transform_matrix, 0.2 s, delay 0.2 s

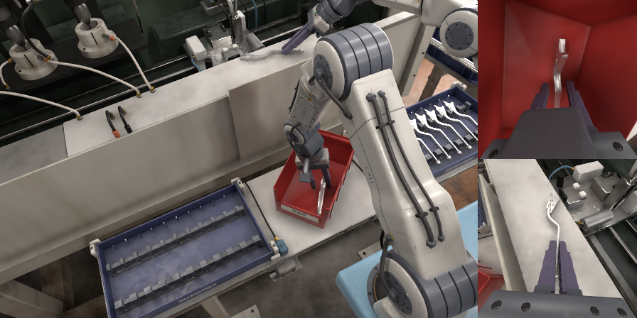R 958 41 263, 34 62 -71, 87 -49 0, 4. L 632 111 36, -16 -21 -97, -54 -80 26, 30. Camera 239 444 846, 58 -16 -80, -41 -91 -11
right matrix: 0.347 0.873 0.344 0.958 0.617 -0.488 0.617 0.041 0.706 -0.002 -0.708 0.263; gripper: 0.004
left matrix: 0.824 -0.542 -0.162 0.632 -0.566 -0.799 -0.205 0.111 -0.019 0.261 -0.965 0.036; gripper: 0.030

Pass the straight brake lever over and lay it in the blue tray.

right matrix: 0.348 0.872 0.345 0.958 0.617 -0.490 0.616 0.041 0.706 -0.001 -0.708 0.262; gripper: 0.000
left matrix: 0.825 -0.542 -0.163 0.633 -0.565 -0.799 -0.205 0.114 -0.019 0.261 -0.965 0.122
